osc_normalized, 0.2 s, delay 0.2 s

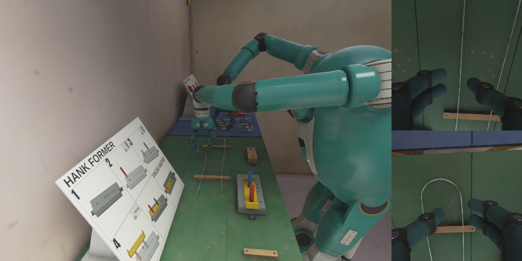R 440 -300 83, 0 0 -100, -100 -1 0, 30, tips 0 -24 145, 12 23 147, -12 23 146. L 518 -40 73, 0 1 -100, -100 -1 0, 26, tips 0 22 145, 12 -21 147, -12 -21 147. Base. Camera 404 908 494, 14 -93 -33, -99 -14 -3

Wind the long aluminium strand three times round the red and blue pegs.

[-0.030, 0.110, -0.113, 0.000, 0.002, 0.020, 0.53, 0.000, 0.000, 0.000, 0.000, 0.000, 0.000, 0.000, 0.000, 0.000, -0.024, 0.001, -0.137, 0.000, 0.000, 0.000, 0.58, 0.000, 0.000, 0.000, 0.000, 0.000, 0.000, 0.000, 0.000, 0.000, 0.000, 0.000, 0.000]
